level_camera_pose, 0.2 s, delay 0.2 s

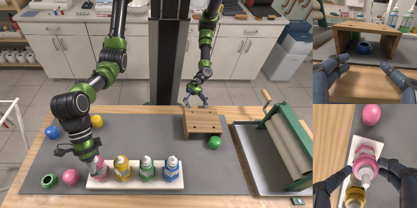R -202 590 250, 0 100 1, -36 -1 93, 49, tips 0 -33 145, 12 33 146, -12 33 147. L 224 705 601, 0 21 -98, -100 0 0, 59, tips 0 39 145, 12 -38 147, -12 -38 147. Base. Camera 734, 1 75 66, 100 -2 0
R449648313500600501464499593049t500500500i500500500m500500500 L556676400500521402400500500059t500500500i500500500m500500500 B500500500

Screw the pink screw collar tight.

R450647312500600500405500532056t500496501i500502500m500502500 L556676400500521402400500500060
